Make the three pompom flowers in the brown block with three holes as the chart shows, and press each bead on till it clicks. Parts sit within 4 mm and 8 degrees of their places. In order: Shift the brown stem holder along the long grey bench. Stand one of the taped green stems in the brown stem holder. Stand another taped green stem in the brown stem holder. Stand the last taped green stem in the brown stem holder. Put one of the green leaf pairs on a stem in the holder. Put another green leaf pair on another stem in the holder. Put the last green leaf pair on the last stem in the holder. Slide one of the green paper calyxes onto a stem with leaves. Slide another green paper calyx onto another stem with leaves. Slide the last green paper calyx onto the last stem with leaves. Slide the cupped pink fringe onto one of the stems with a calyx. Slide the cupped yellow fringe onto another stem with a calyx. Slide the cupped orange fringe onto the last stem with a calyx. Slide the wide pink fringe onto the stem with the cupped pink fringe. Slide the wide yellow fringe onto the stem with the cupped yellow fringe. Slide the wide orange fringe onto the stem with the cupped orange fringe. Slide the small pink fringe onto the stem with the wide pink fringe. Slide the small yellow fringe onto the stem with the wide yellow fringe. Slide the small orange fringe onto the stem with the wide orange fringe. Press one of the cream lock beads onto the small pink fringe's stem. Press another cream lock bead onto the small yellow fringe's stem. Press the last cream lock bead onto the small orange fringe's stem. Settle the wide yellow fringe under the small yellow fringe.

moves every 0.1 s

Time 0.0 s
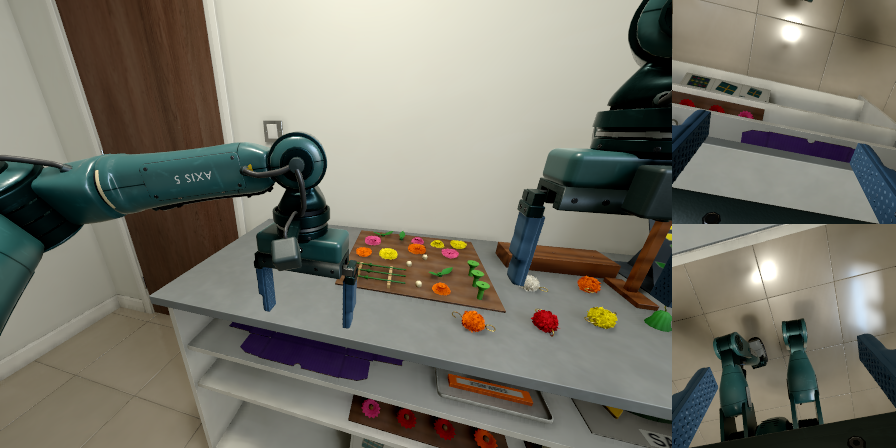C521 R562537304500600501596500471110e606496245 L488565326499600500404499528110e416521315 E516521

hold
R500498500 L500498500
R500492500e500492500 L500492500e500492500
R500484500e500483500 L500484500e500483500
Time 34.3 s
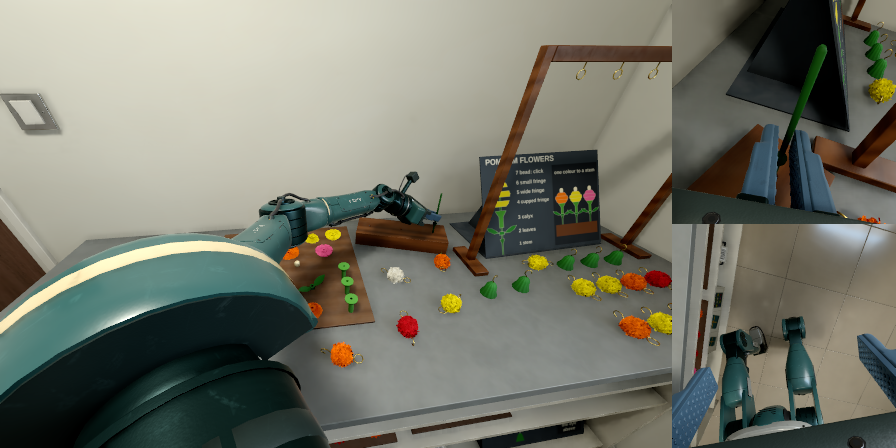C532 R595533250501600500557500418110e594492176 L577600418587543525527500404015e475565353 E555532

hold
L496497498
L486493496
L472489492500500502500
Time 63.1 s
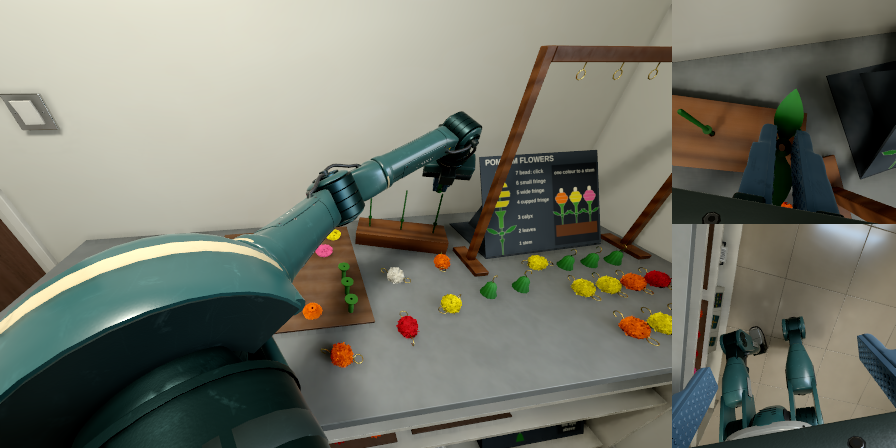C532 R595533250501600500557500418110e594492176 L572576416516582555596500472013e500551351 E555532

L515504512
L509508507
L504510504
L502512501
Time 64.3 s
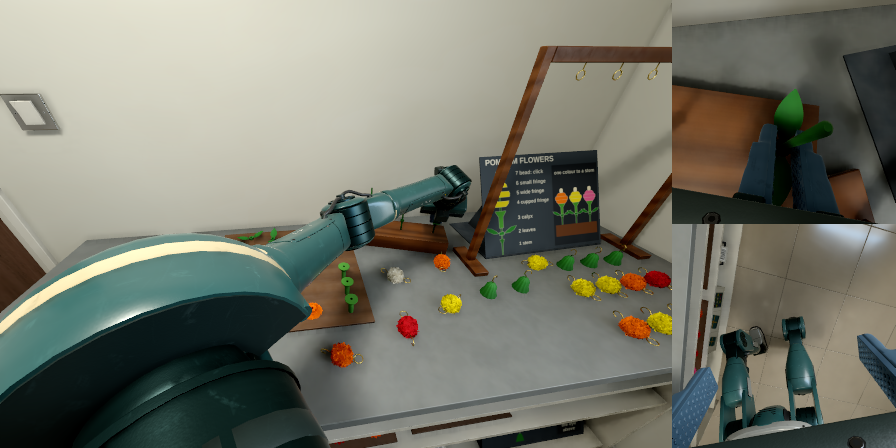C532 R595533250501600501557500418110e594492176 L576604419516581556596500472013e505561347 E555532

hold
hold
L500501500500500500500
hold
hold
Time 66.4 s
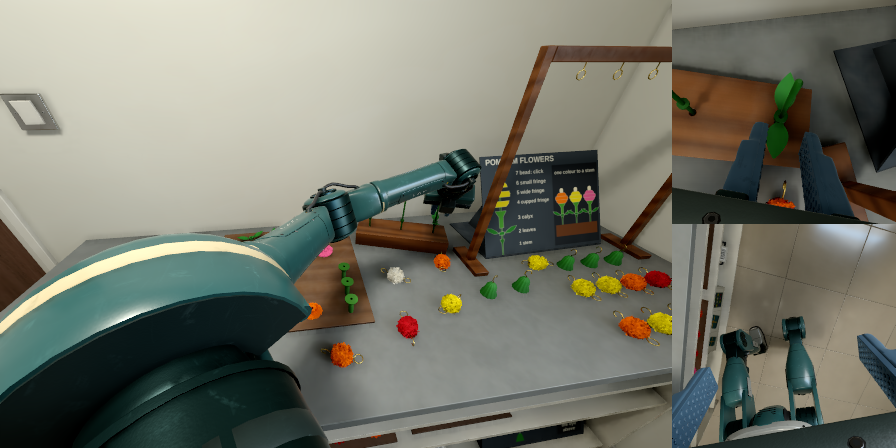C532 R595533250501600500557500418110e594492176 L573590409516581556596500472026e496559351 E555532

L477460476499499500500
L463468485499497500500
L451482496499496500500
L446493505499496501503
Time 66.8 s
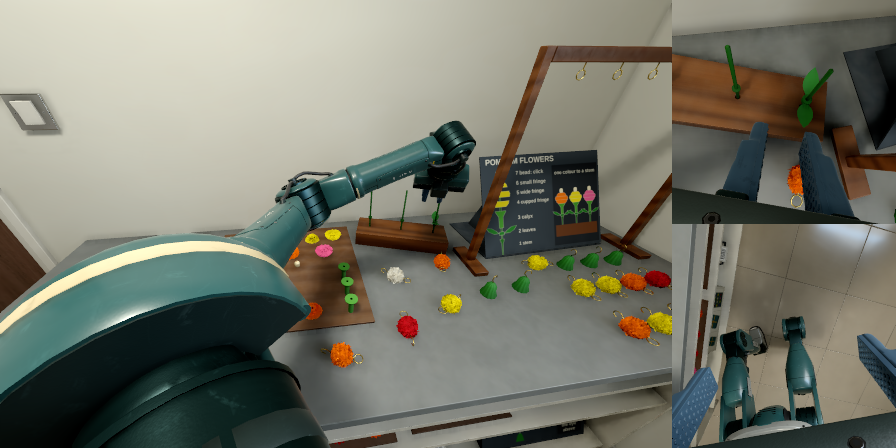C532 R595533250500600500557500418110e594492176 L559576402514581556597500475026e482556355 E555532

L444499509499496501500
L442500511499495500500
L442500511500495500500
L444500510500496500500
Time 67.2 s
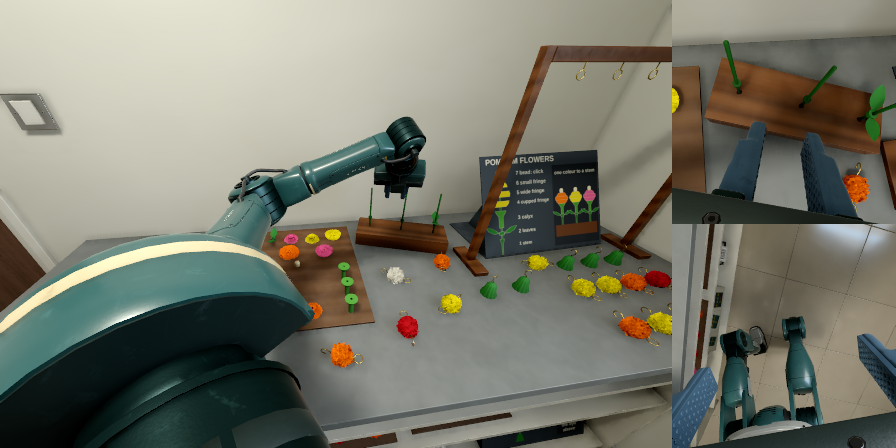C532 R595533250501600500557500418110e594492176 L535576406511582557598500482029e461555355 E555532

L445501510499496500500
L444500510499496500500
L444502510500496501500
L445505510500496501500
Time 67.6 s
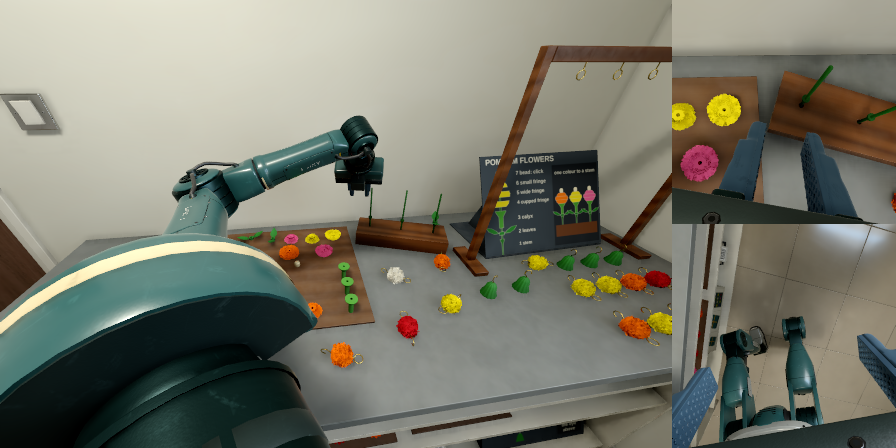C532 R595533250501600500557500418110e594492176 L512576410507582557599500487029e441549350 E555532

L445510510500495500500
L446515510500495500500
L447520510500496500500
L449524509499496500500
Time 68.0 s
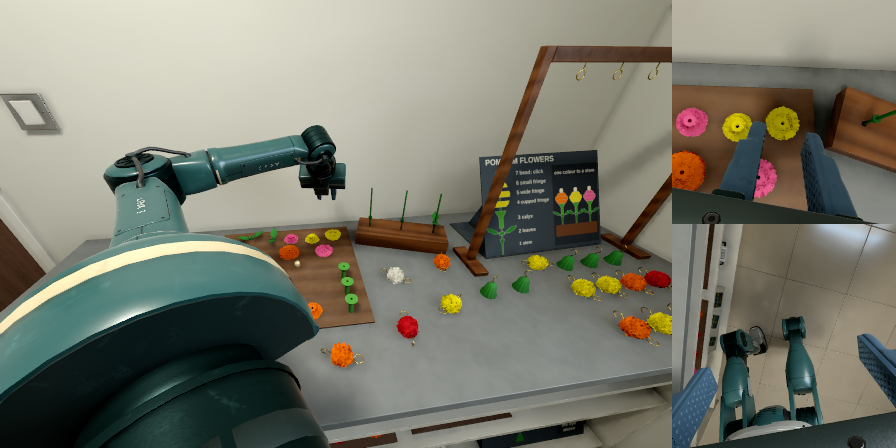C532 R595533250501600500557500418110e594492176 L489582414504582558600500493029e425540341 E555532

L451527509499496500500
L452530509500496500500e483486483
L454531508500497500500e487489486
L454532508500497500500e490492489
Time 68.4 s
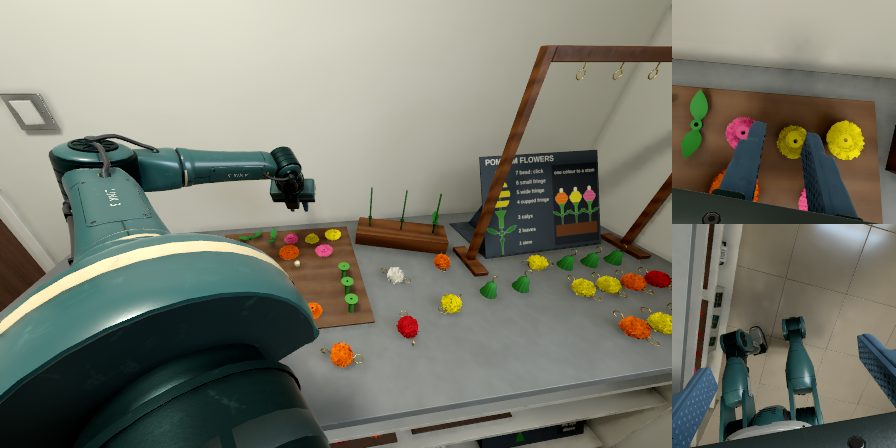C532 R595533250501600500557500418110e594492176 L469594418501582557600500498029e417533334 E555532

L454531508500496500500
L455530508500496500500
L461525507
L472519505500498500500
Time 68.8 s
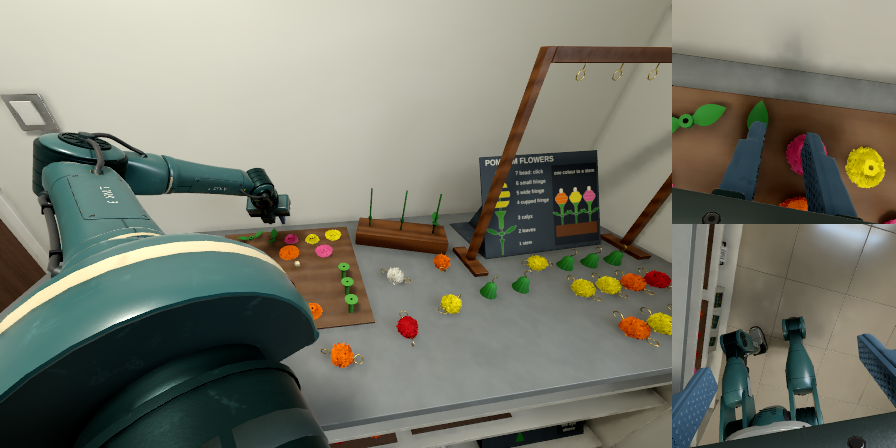C532 R595534250501600500557500418110e594492176 L450607421498582557600500503029e415531331 E555532

L484511502
hold
L499500500
hold
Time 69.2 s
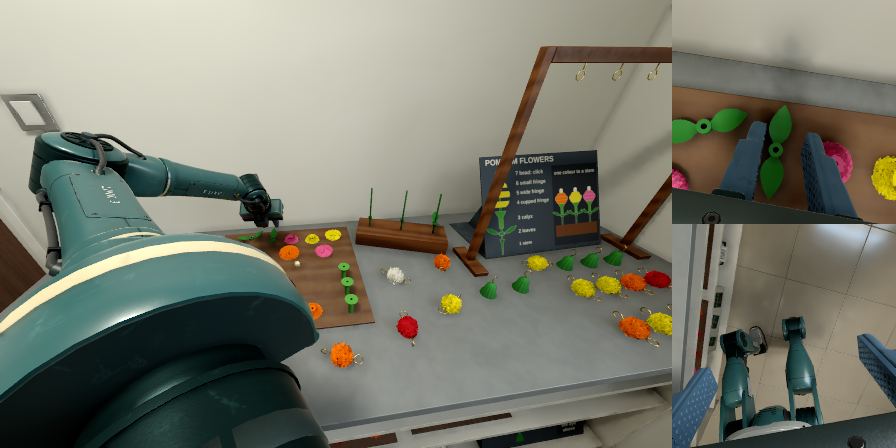C532 R595534250501600500557500418110e594492176 L446610422497582557600500504029e415531331 E555532

hold
L500505500
L500513500500499500500
L500520500
L500523500
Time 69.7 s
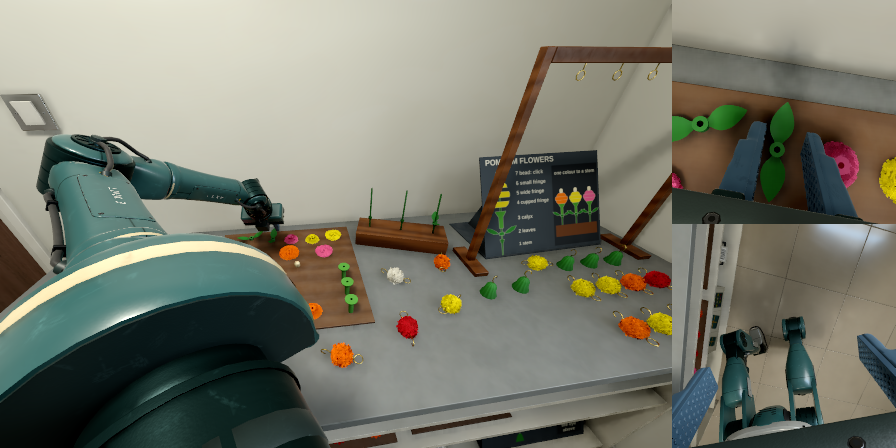C532 R595534250501600500557500418110e594492176 L446614422497582557600500505029e417533333 E555532

L500521500
L500518499
L500512499
hold
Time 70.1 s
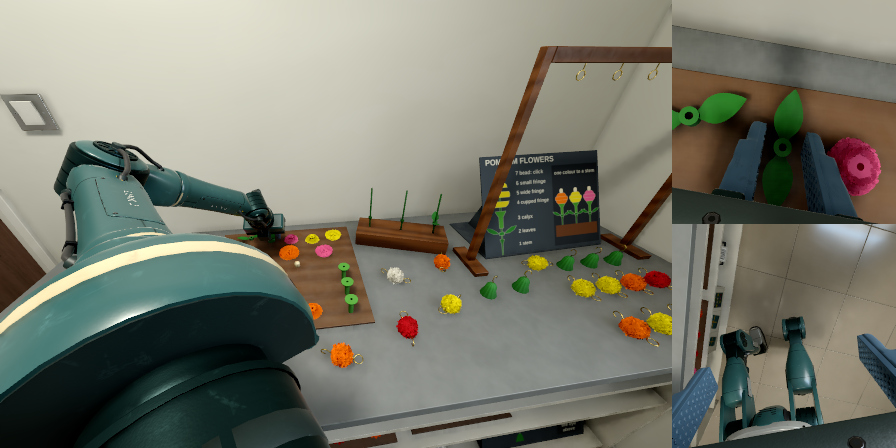C532 R595534250501600500557500418110e594492176 L446622421497582557600500505029e419535335 E555532

hold
L500499500500499500495
hold
L500500500500500500495
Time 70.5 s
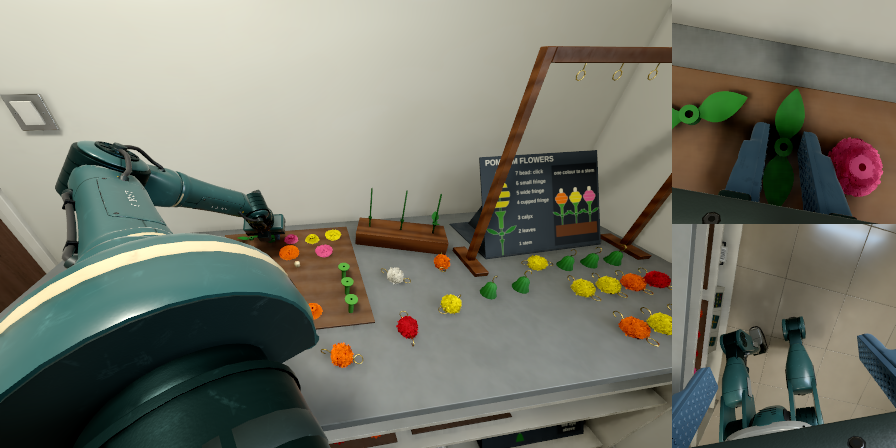C532 R595534250501600500557500418110e594492176 L446622421496582557600500506024e419535335 E555532

hold
L500500500500500500495
hold
L500500500500500500495
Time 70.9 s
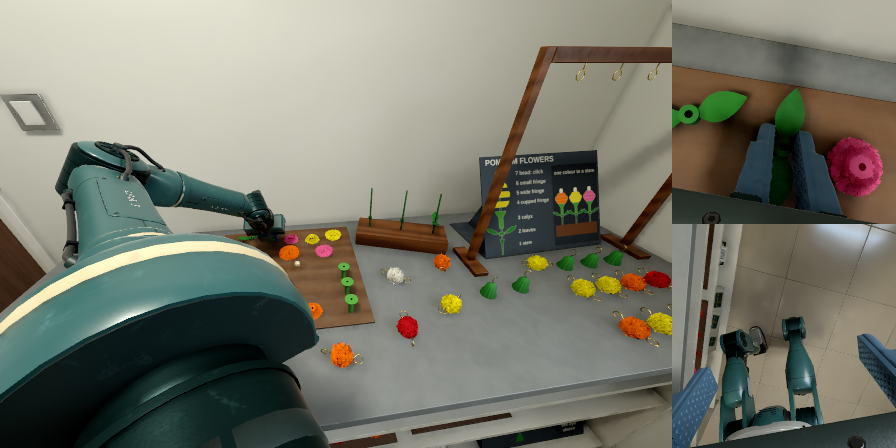C532 R595534250501600500557500418110e594492176 L446622421497582557600500506016e419535335 E555532

hold
L500500500500500500496
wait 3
L500489501
L501477501
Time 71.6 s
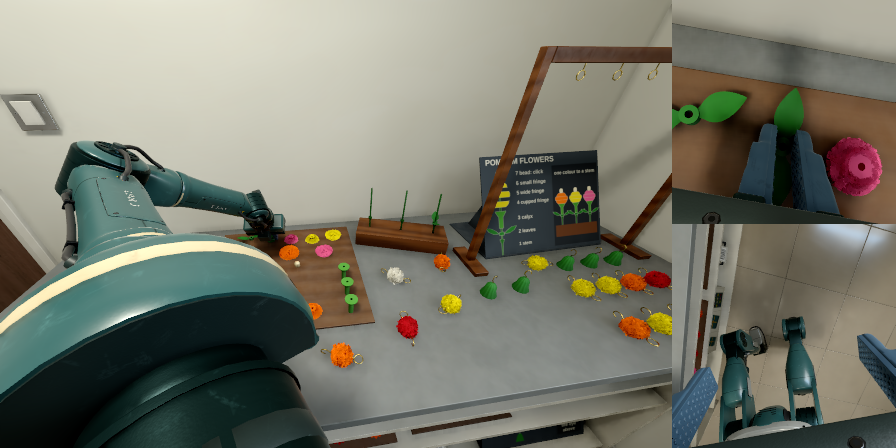C532 R595534250501600500557500418110e594492176 L446620422497582557600500506013e418535335 E555532

L508464499500501500500
L519458498500502500500
L531459498500503500500
L541464498500504500500
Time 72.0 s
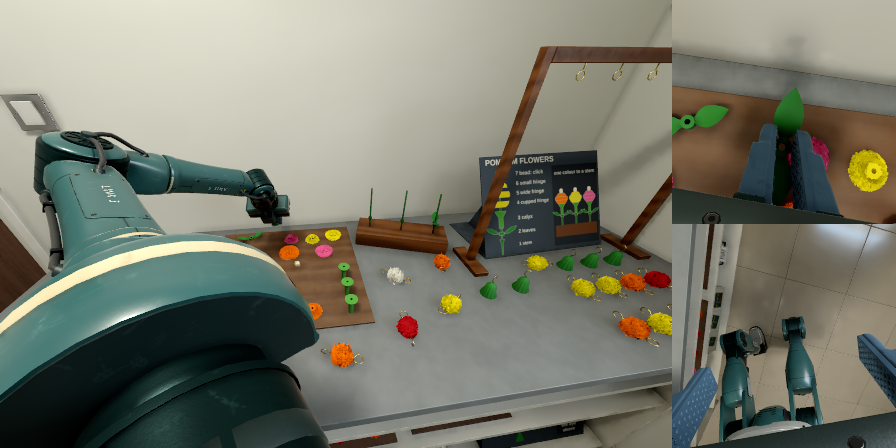C532 R595534250501600500557500418110e594492176 L453604421498582557600500503013e416531332 E555532

L546467498500505500500
L547467498500505500500
L547467498500505500500
L547467498500505500500
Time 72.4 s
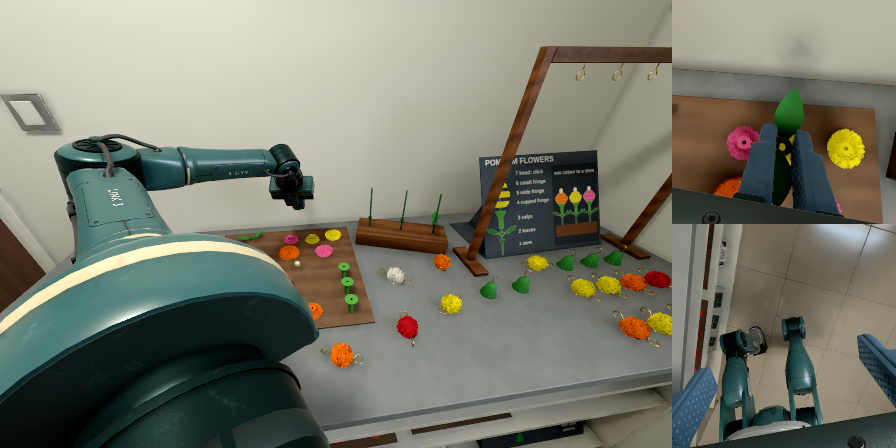C532 R595534250501600500557500418110e594492176 L473590420502582557600500496013e420535336 E555532

L548470498500505500500
L549473498500505500500
L552477497500505500500
L554482497501505500500
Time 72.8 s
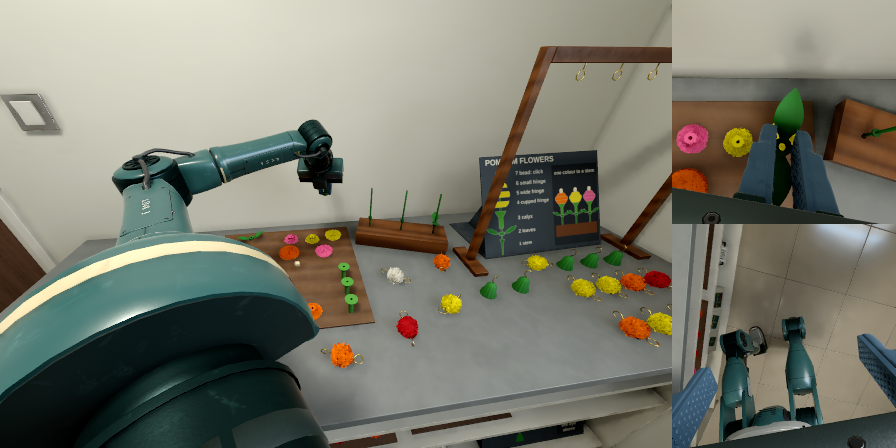C532 R595534250501600500557500418110e594492176 L494579419506582557599500489013e430544345 E555532

L556488497501505500500
L557493497500506500500
L557496497500506500500e545514515
L557498497501506500500
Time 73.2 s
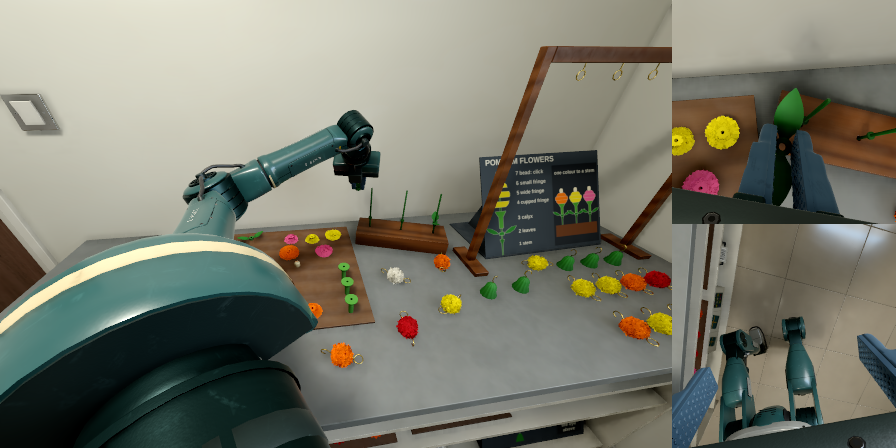C532 R595533250501600500557500418110e594492176 L517575418510582556598500481013e449552353 E555532

L556499497501506500500
L554501496500505500500
L542500497500504499500
L529500498501503499500
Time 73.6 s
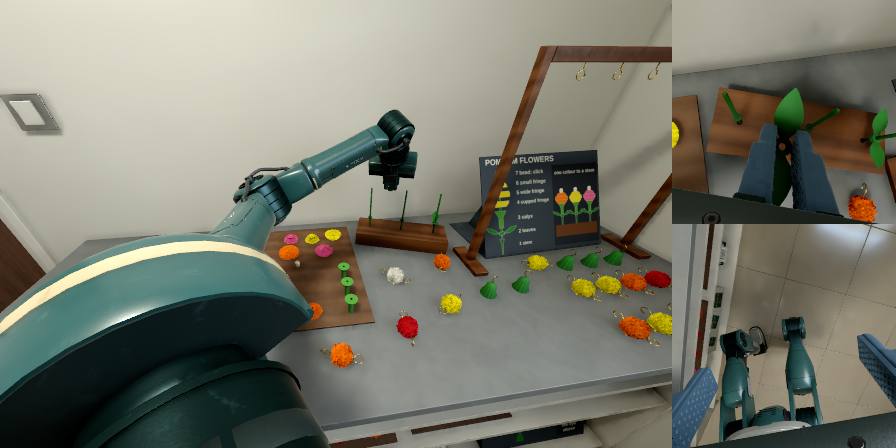C532 R595533250501600500557500418110e594492176 L539575417514582555597500474013e467555356 E555532

L514500499
hold
hold
L500500500
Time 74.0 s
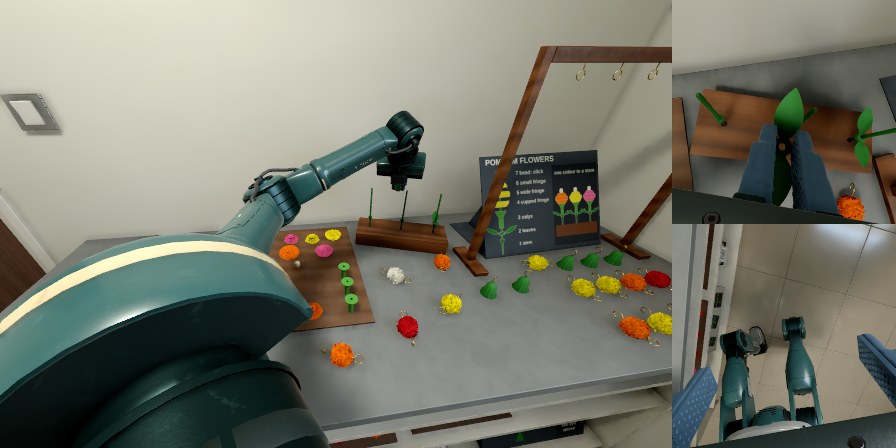C532 R595533250501600500557500418110e594492176 L543575416516582556596500473013e470555356 E555532

L501500501
L506500506
L512501511
L517501515
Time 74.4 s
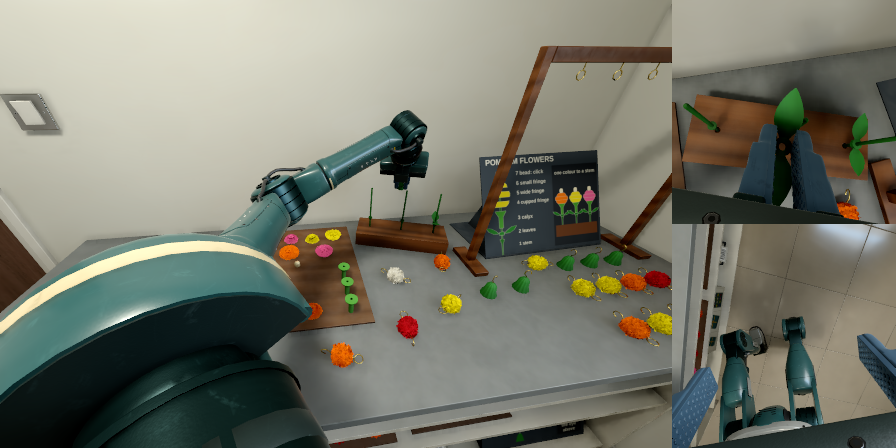C532 R595533250501600500557500418110e594492176 L546575419516582555596500473013e474555356 E555532

L520502517500501500500
L516505514
L509508509500500500500
L503510504
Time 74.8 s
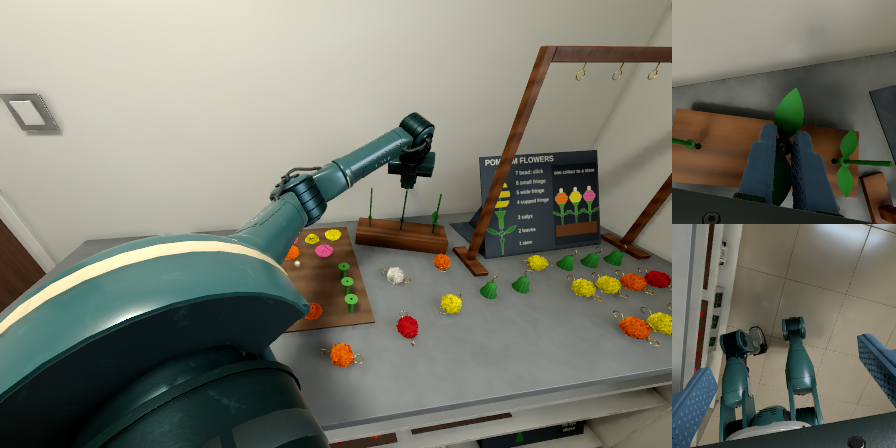C532 R595533250501600500557500418110e594492176 L551577425516582555596500472013e483554355 E555532

L501512501
L500520499
L499530499
L499543498
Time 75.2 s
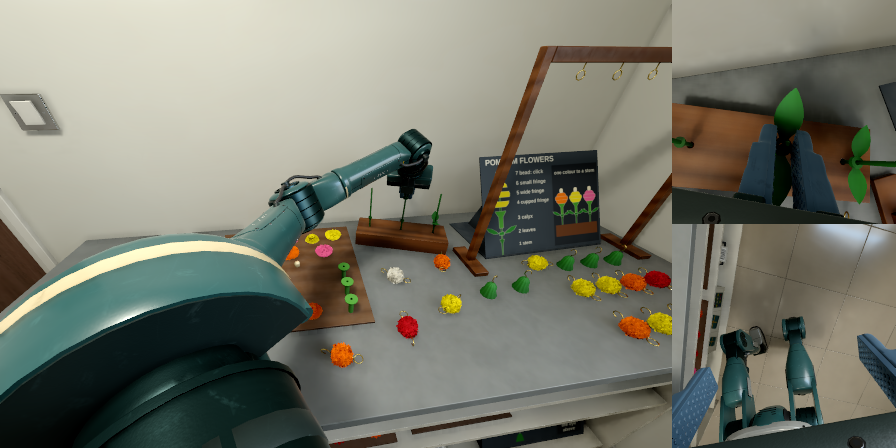C532 R595533250501600500557500418110e594492176 L551587424516582555596500472013e482558355 E555532

L499550498
L500545498
L500531499
L500516499
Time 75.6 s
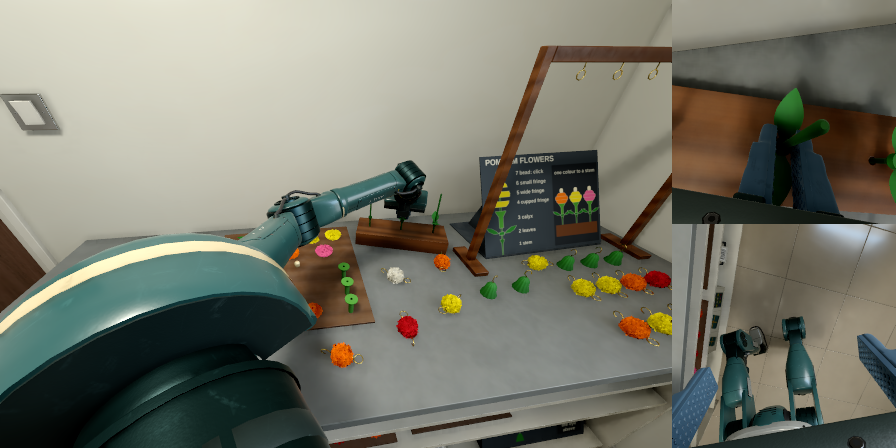C532 R595533250501600500557500418110e594492176 L551604424516582555596500472013e480564353 E555532

hold
hold
hold
L500501500499500501513
hold
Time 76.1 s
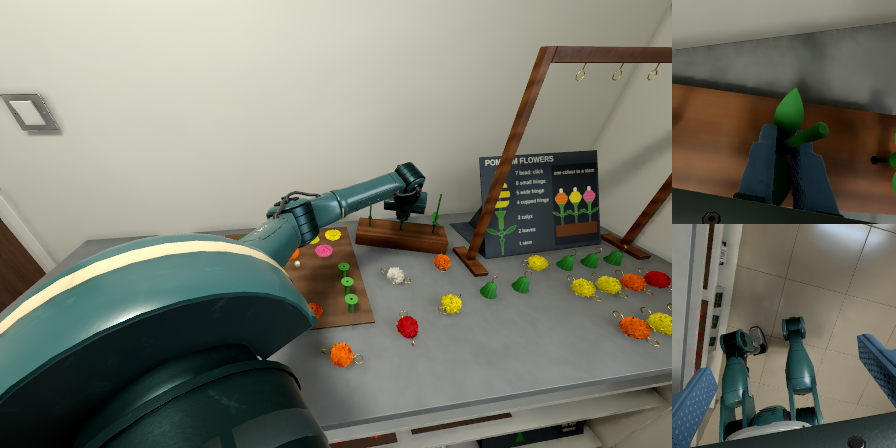C532 R595533250501600500557500418110e594492176 L551604424516582555596500472016e480565353 E555532

L500501500500500500500
hold
L500498499
L499490494
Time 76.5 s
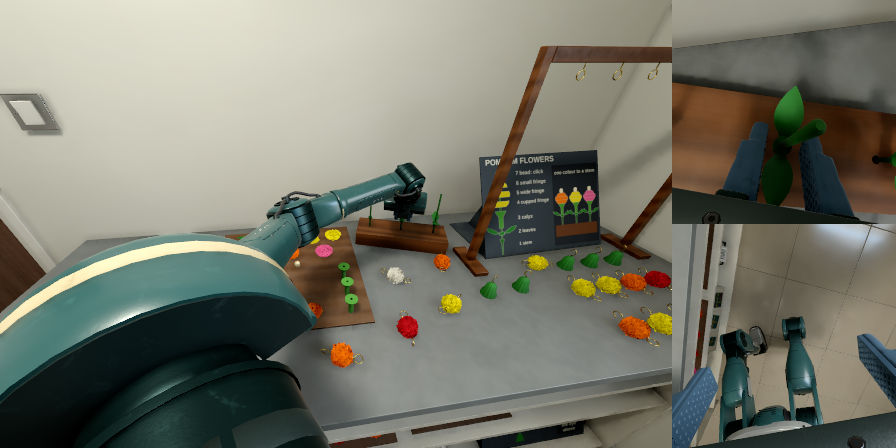C532 R595533250501600500557500418110e594492176 L551604423516582555596500472026e480565353 E555532

L496480487
L493468479
L491459473
L488454470
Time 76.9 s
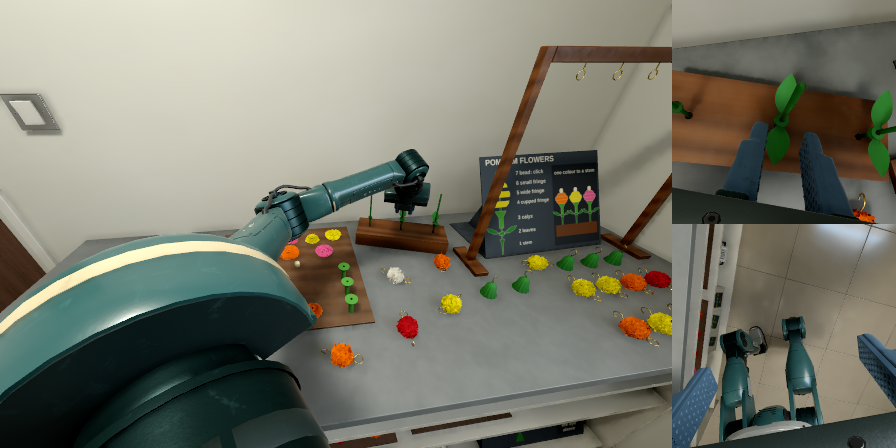C532 R595533250501600500557500418110e594492176 L549592415516582555596500472026e473561354 E555532

L482455471499502500500
L469464480499505500500
L456476491500508501503
L447488501500510501500
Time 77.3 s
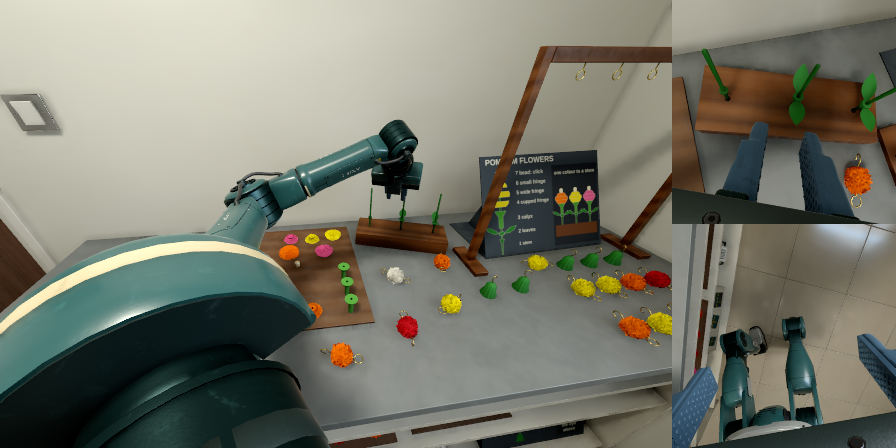C532 R595533250500600500557500418110e594492176 L537577407519582554594500466028e459556355 E555532

L444496506500511500500
L444500509499511500500
L444502509499511500500
L444505510500511500500
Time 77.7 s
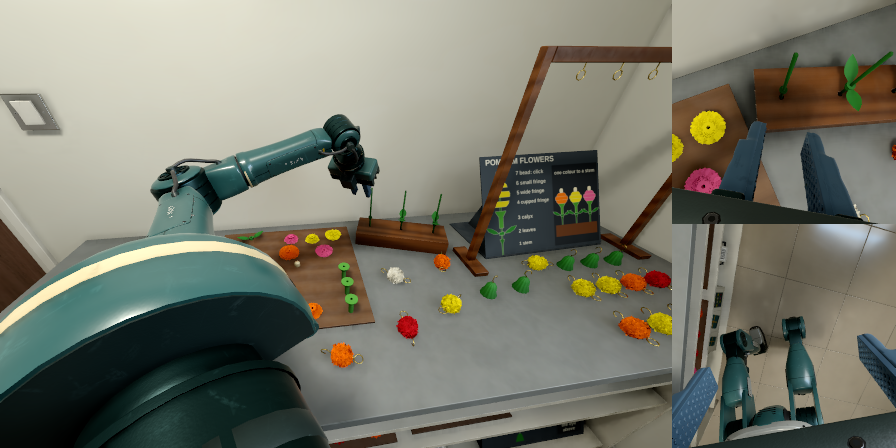C532 R595533250500600500557500418110e594492176 L513576410528582550587500451029e434546347 E555532

L445508509500510500500
L446511509500510500500e466472472
L446515509500510500500e472480474
L447520509500510500500
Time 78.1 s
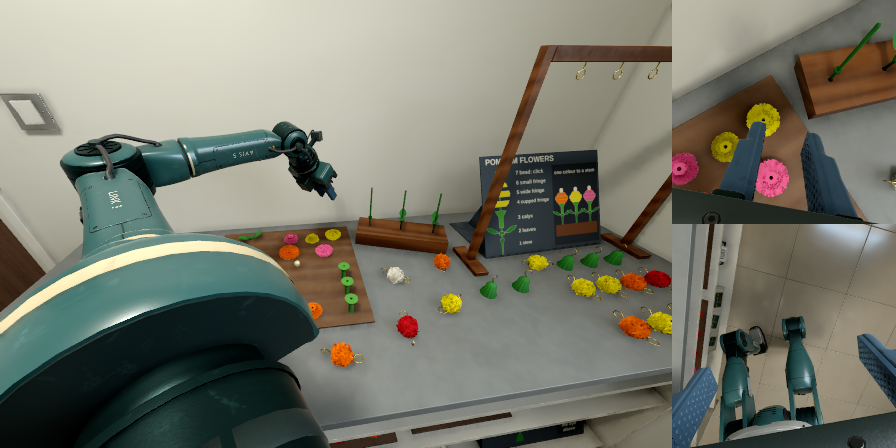C532 R595533250500600500557500418110e594492176 L490581413535582545579500439029e419534335 E555532

L448522509500510500500
L449524509501510500500
L450524508501510500500
L448525508500510501500
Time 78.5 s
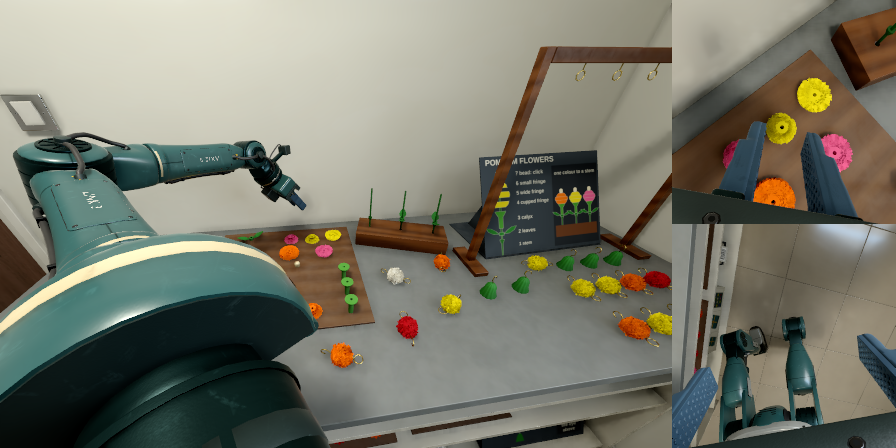C532 R595534250501600500557500418110e594492176 L469591417542582540569500428029e413533329 E555532

L448525508500511501500
L449525508500511501500
L450525508500510501500
L450525508500510501500
